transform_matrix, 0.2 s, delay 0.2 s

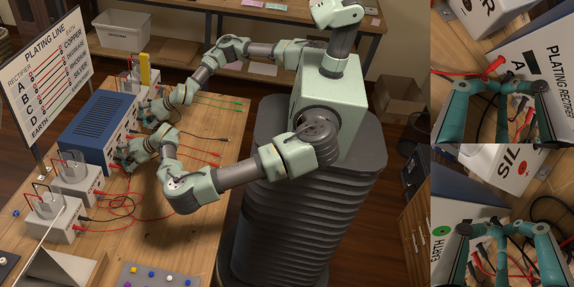R 656 -135 886, 73 -2 -68, -68 2 -73, 1, tips 0 -6 130, 8 5 133, -9 5 133. L 654 98 886, 74 -2 -67, 67 -1 74, 2, tips 0 5 129, 8 -7 132, -10 -6 133. Base. Camera 195 903 1829, 11 -71 -69, -98 -20 6
right matrix: -0.026 -0.683 0.730 0.656 -1.000 0.023 -0.015 -0.135 -0.006 -0.730 -0.684 0.886; gripper: 0.001; thumb: 0.000 -0.006 0.130; index: 0.008 0.005 0.133; middle: -0.009 0.005 0.133
left matrix: 0.021 0.668 0.744 0.654 1.000 -0.011 -0.018 0.098 -0.004 0.744 -0.668 0.886; gripper: 0.002; thumb: 0.000 0.005 0.129; index: 0.008 -0.007 0.132; middle: -0.010 -0.006 0.133
base: 0.000 0.000 0.000

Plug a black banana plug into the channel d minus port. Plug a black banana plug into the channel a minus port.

right matrix: -0.029 -0.678 0.734 0.663 -1.000 0.023 -0.019 -0.136 -0.004 -0.734 -0.679 0.886; gripper: 0.000; thumb: 0.000 -0.004 0.128; index: -0.003 -0.002 0.125; middle: 0.001 -0.001 0.125
left matrix: 0.020 0.663 0.749 0.664 1.000 -0.012 -0.015 0.100 -0.001 0.749 -0.663 0.887; gripper: 0.000; thumb: 0.000 0.003 0.129; index: -0.001 0.001 0.126; middle: 0.000 0.000 0.126
